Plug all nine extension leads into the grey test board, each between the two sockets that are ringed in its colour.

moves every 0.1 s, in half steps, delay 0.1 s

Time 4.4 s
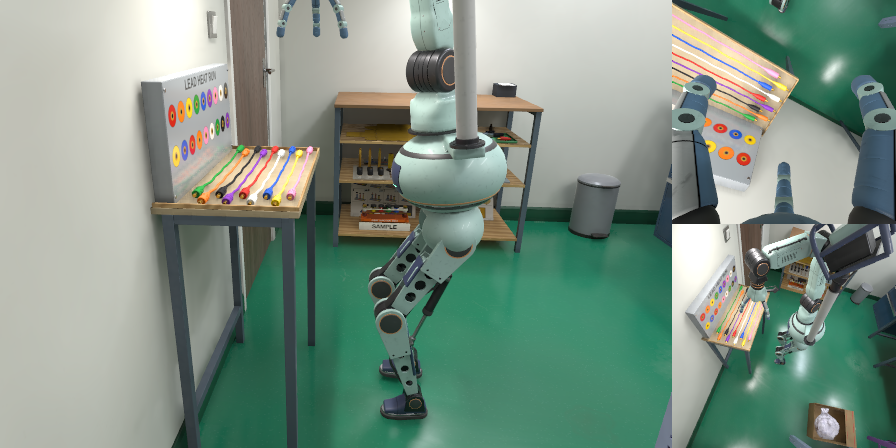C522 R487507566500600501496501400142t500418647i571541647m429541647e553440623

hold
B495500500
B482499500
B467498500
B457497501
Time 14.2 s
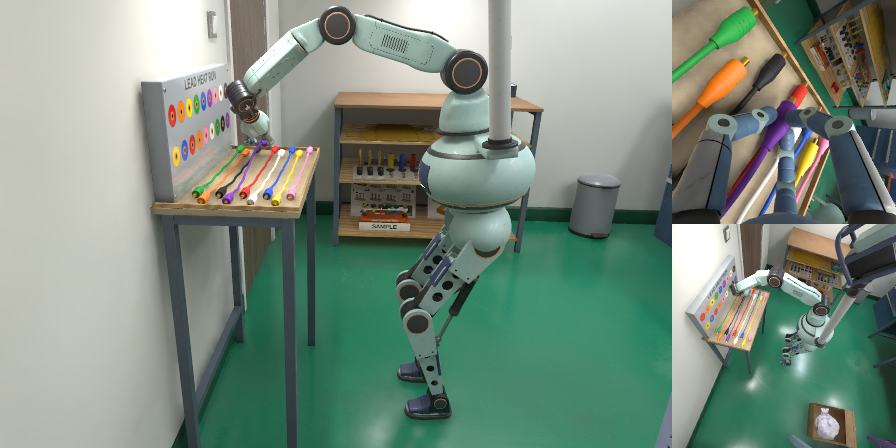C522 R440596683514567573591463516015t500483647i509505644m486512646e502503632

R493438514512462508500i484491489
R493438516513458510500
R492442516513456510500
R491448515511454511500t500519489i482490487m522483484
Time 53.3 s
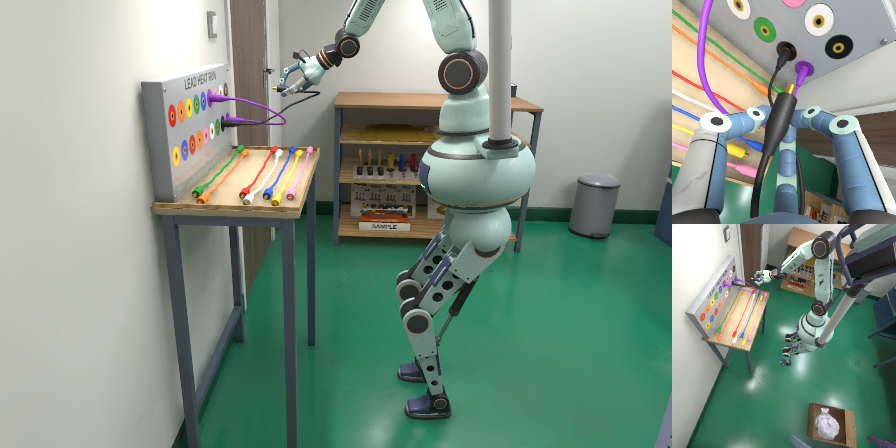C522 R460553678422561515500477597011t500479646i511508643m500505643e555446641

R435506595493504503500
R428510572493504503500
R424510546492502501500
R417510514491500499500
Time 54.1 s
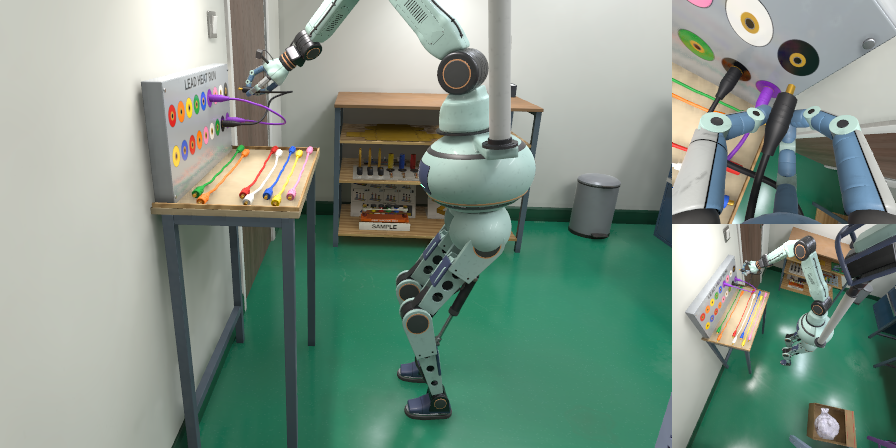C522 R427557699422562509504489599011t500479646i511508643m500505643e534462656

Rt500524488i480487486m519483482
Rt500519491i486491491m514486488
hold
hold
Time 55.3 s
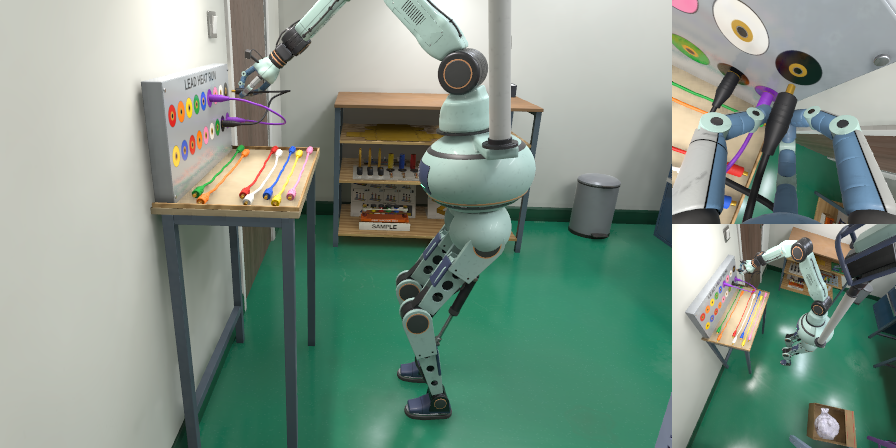C522 R423558699428569511505490599011t500478646i511508643m500505644e530465656

R478496498500498504500
R478498500
R488500503
R490502502
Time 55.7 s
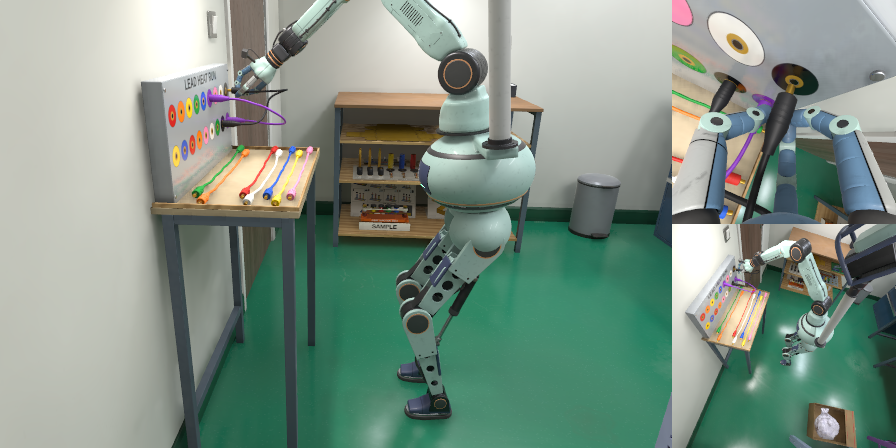C522 R420558698427567510504490599011t500478646i511508643m500505644e529467656

R492504501501500502500
R490504502
R489502500
R491502499
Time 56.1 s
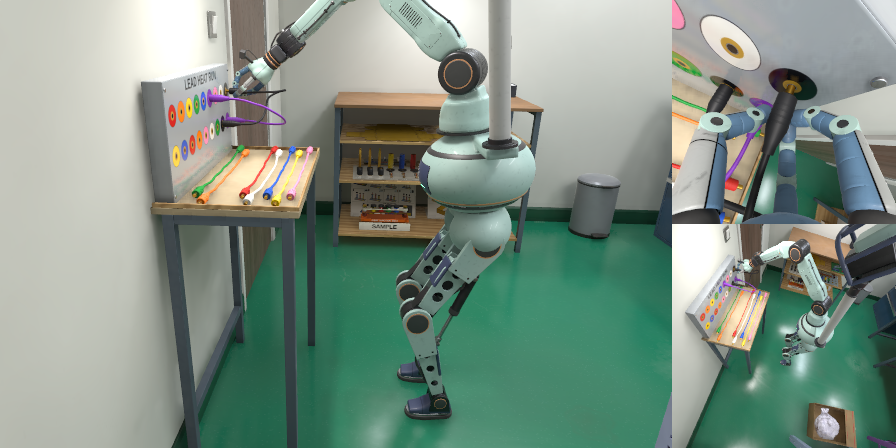C522 R417558699426567510505490599011t500478646i511508643m500505644e528468656

R491500499501500502500t500521490i484489490m516485486
R491500499t500523488i482488487m519484482
Rt500525486i479486484m521482479
Rt500526486i478485484m523482478
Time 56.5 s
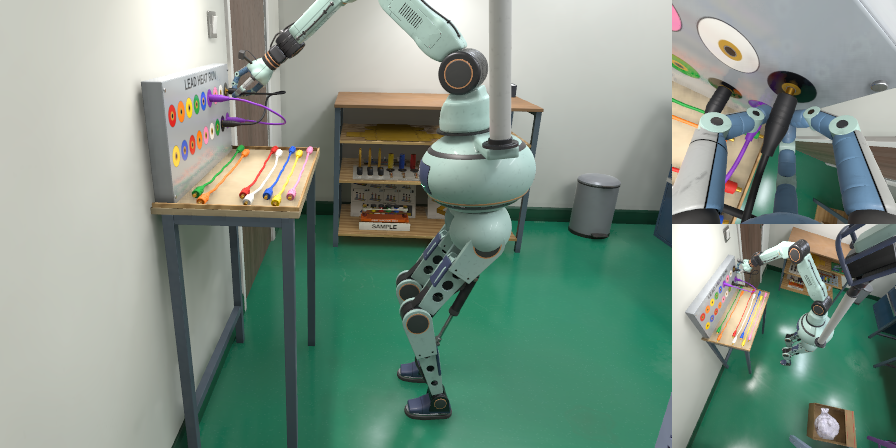C522 R417558699426566511505489599011t500479646i511508643m499505644e527469657

hold
Rm522482478
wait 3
R496496495t500514494i489492493m512490490
R499490492499500503500t500501500i499500500m501500500
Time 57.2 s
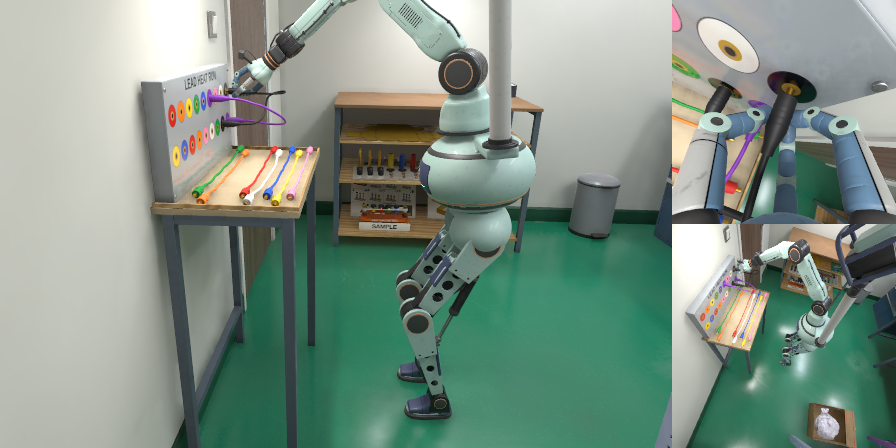C522 R417558699426566511505489599010t500479646i510508643m500505643e527469657

R502490488500492511500t500498500i502501500m498501500
R504492490502486521500t500496500i504501500m497501500
R507494495503482529500
R511498500505480533500
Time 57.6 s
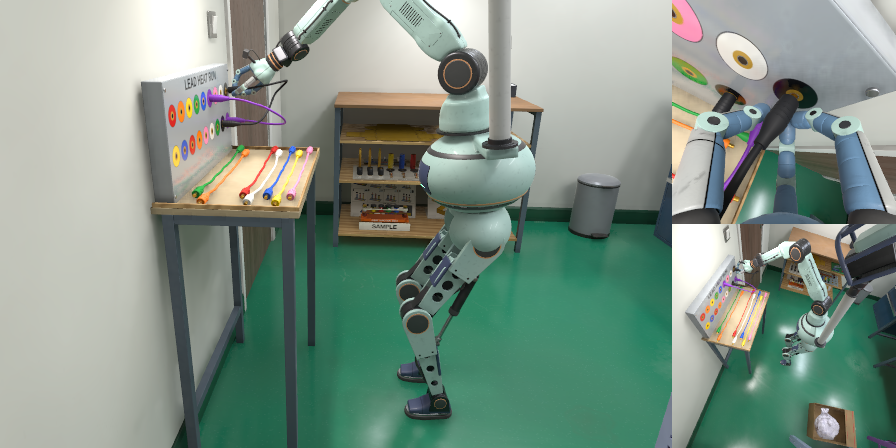C522 R417556696418558505499489599016t500474647i511510643m497506644e528468657

R512502504505478533500t500501499
R510504504505478533500
R508502503504484526500
R503502503i501499500
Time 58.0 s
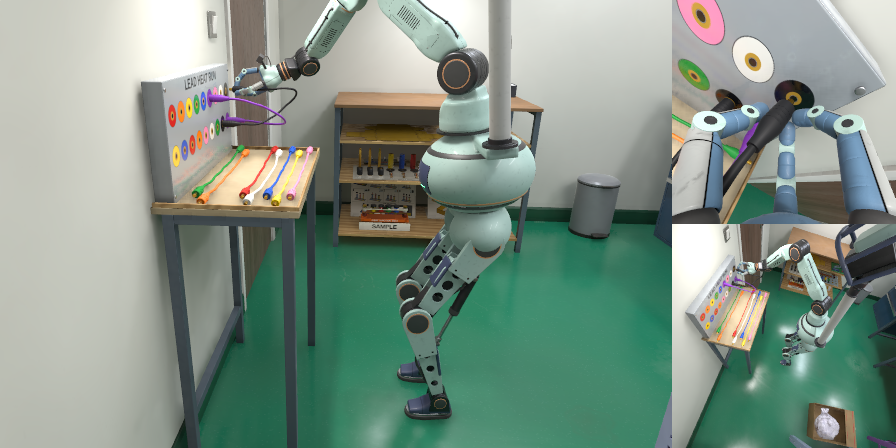C522 R419556697407537494487484598019t500473646i514511643m496507644e528471663

hold
Rt500499500i507501503m495501501
Rt500507498i498496500m503494497
Rt500512496i491493496m510491493
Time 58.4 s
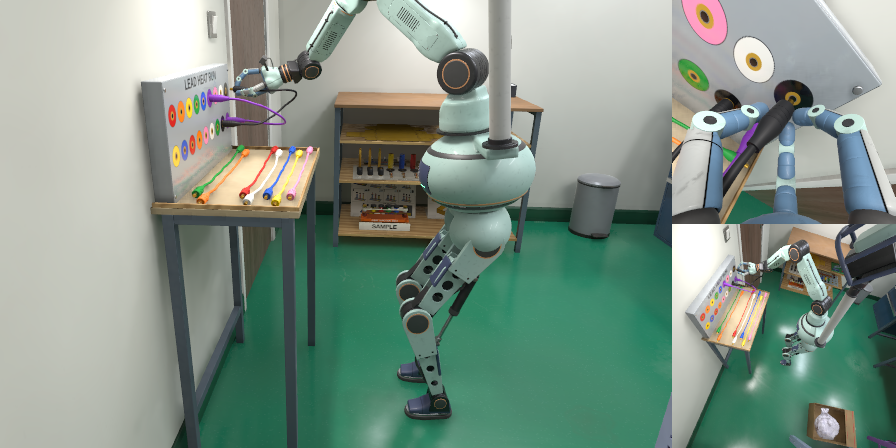C522 R419556697406534492486483597021t500473646i516511644m494507644e527473664

R497500499
R496500500t500512495i489493494m512491492
R496500500t500514494i486492492m514490490
Rt500517493i483490490m517488488
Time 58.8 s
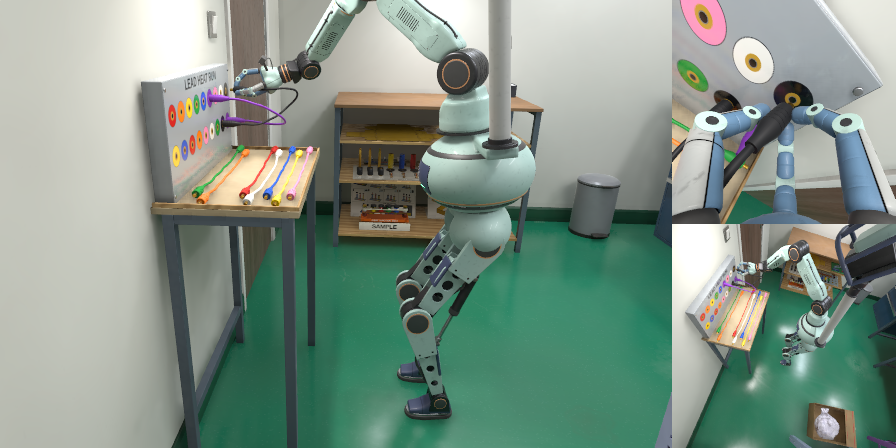C522 R419556697406534492486483597017t500476646i515509644m495505644e527473664

Rt500516493i482491490
hold
Rm516488487
hold
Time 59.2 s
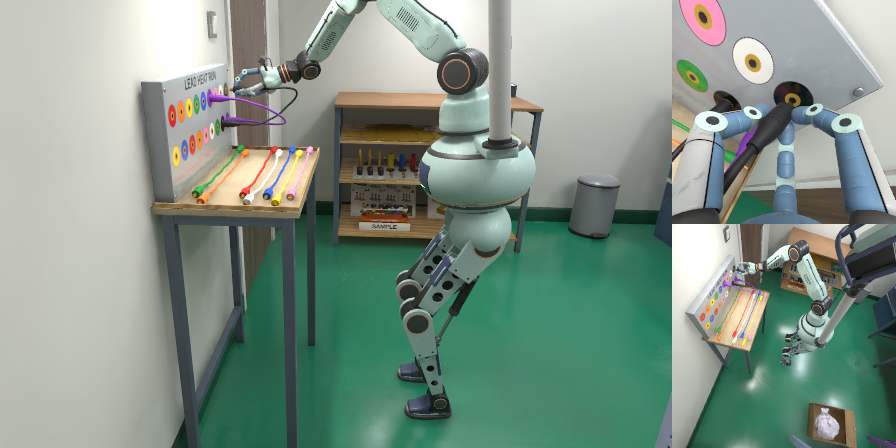C522 R419556697406534492486483597016t500476645i515508644m496505644e527473664

R494502500
R483504500
R478504500
R479502502
R486502502t500517493i482490490m517487487
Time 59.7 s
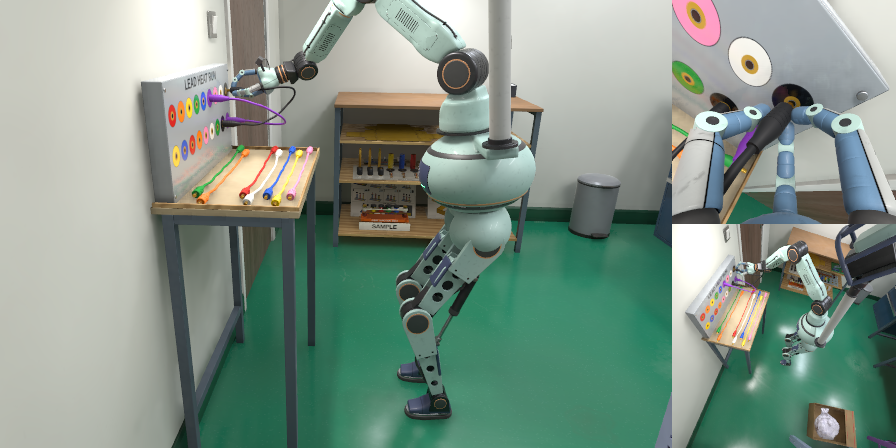C522 R416557697406534492486483597016t500476645i515508644m496505644e526475664

R489500500
R490500497
Rt500520491i479488487m520486484
Rt500522489i477487484m523484480
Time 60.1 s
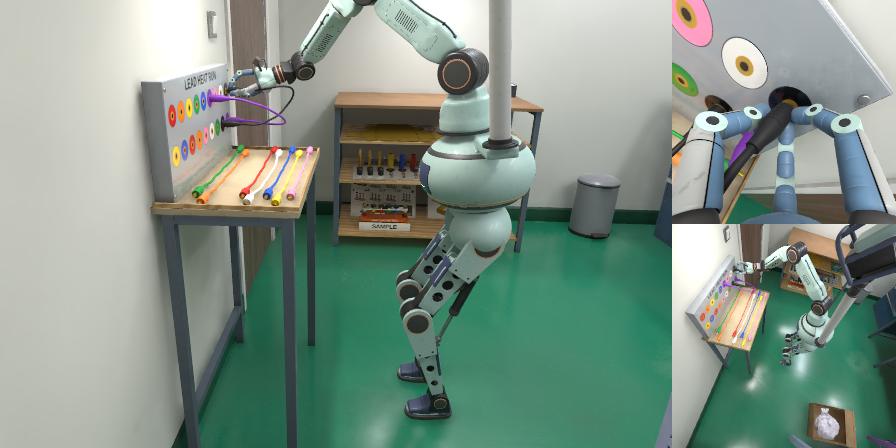C522 R414557697406534493486483597016t500476645i515508644m496505644e525476665

Rt500525487i474485481m525483477
hold
R495500498
R495498498t500524488
hold
R495496498
hold
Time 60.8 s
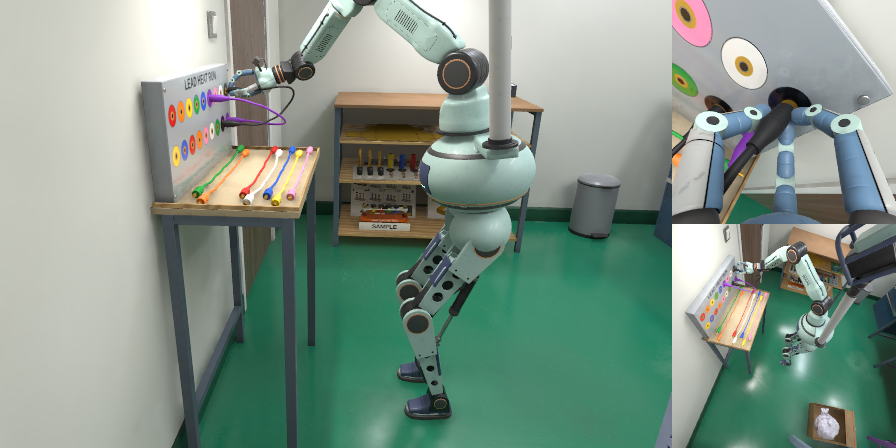C522 R414557697406534493486483597015t500476645i514508644m496505644e525476665

hold
R495500504
R496504510
hold
R496502506
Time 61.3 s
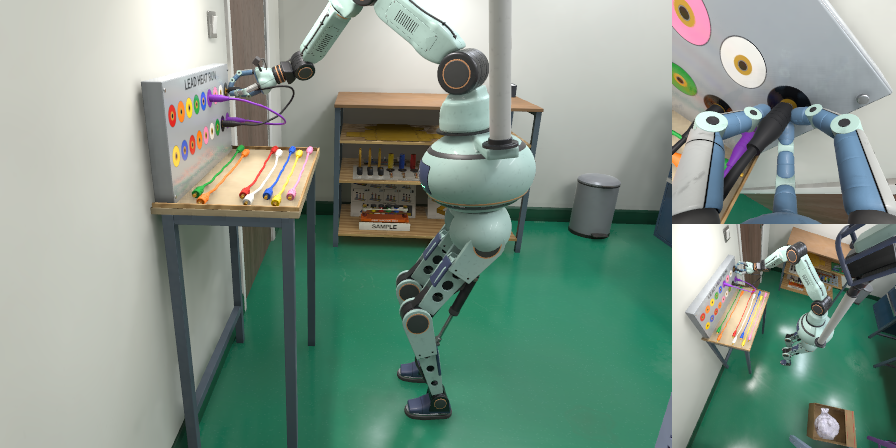C522 R414557698406534492486483597015t500476645i514508644m497505643e525476665

hold
hold
R489502505
R481504506
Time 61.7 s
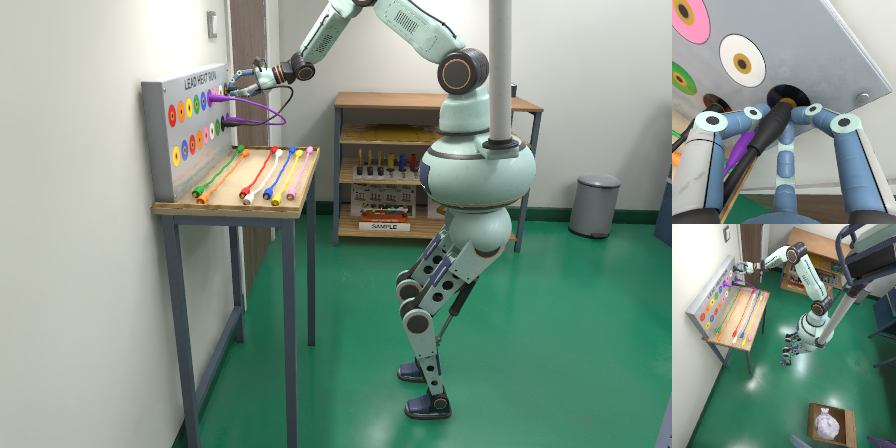C522 R414557698406534492485483597014t500476645i514508644m497504643e525477665

R474504506
R476504503
R473504502
R473502502i478486484m522484480
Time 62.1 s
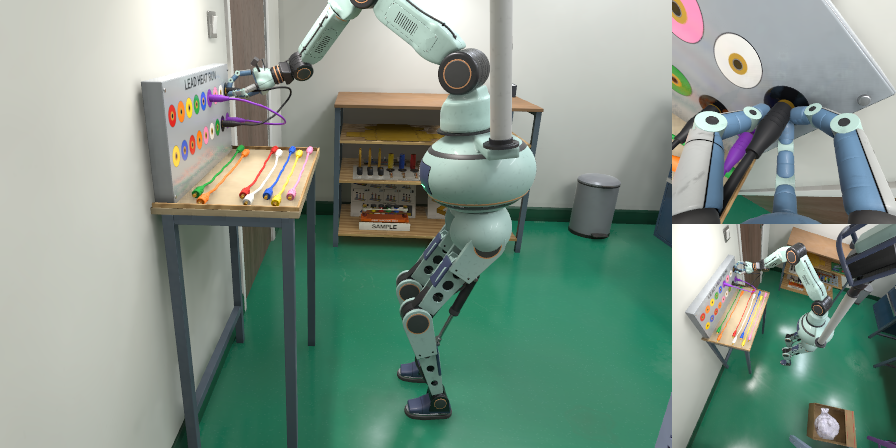C522 R412557699406534492485483597012t500476645i512507642m499504642e523478666

R478500498
Ri481489487m520489484
hold
hold
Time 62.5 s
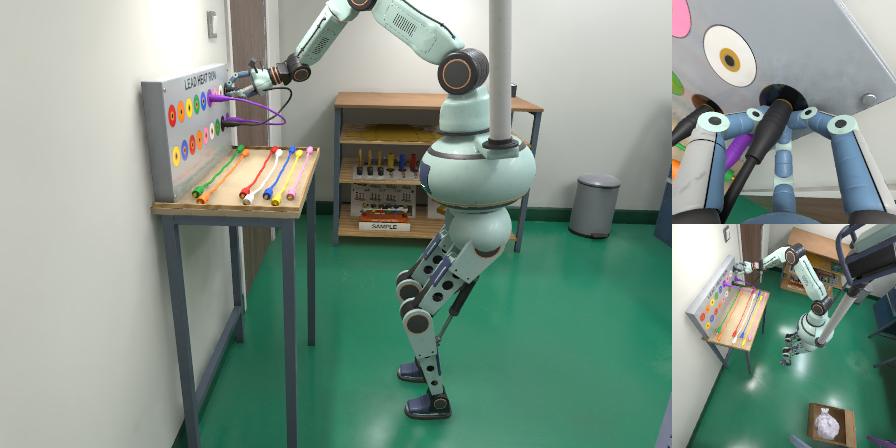C522 R410558700406534492486483597005t500479644i509505640m500500640e523480666

hold
hold
R497498497t500519490i483490488m519490485
R504498500t500509496i492495495m509495494
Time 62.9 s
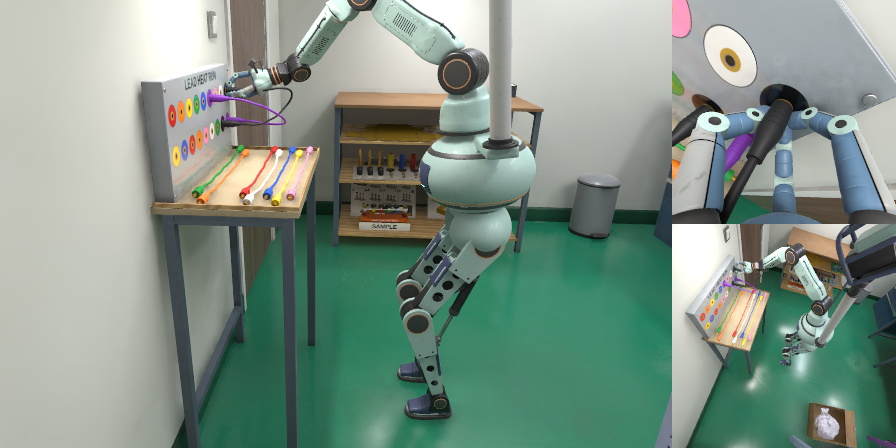C522 R410558700406534493486482597005t500479644i508505640m500500640e523480666

R508498499t500499500i500499500m499500500
R510498498t500498500i502501500m498501500
R514494497t500496500i503501500m496502500
R515490494t500490500i510505502m483510503
